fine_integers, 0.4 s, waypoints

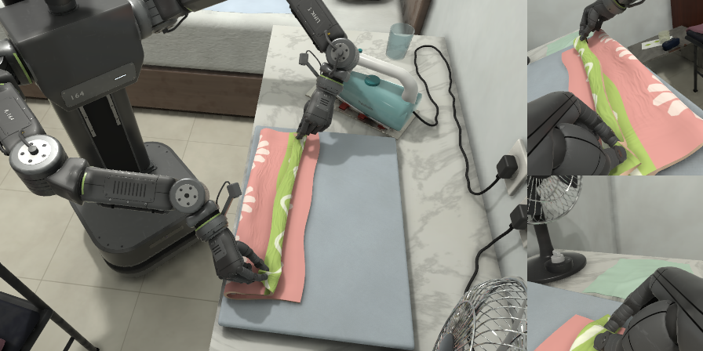R 774 23 816, 54 52 -66, 77 -62 14, 0, tips 16 32 104, 14 45 104, 5 38 53, -9 36 47, -18 35 42. L 535 323 816, -27 -26 -93, -68 73 0, 0, tips 14 -45 101, 12 -57 105, 5 -38 53, -8 -36 47, -18 -35 43. Camera 1042 -182 1555, -48 37 -79, 61 79 0
77434,2311,81563,-23677,-12321,-11499,0,1572,3169,10409,1386,4529,10416,534,3768,5277,-859,3625,4698,-1840,3540,4240,53494,32297,81650,10227,-25878,2011,0,1366,-4484,10094,1236,-5694,10459,508,-3803,5257,-849,-3631,4708,-1814,-3462,4303

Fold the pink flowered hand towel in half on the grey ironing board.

77842,2419,81564,-23731,-12211,-11514,32,1321,2963,10260,1385,4983,10367,535,3666,5845,-858,3475,5108,-1743,3341,4749,53431,32518,81646,10212,-25869,1978,0,1349,-2972,10249,1385,-5101,10369,508,-3639,5875,-847,-3469,5169,-1817,-3363,4661
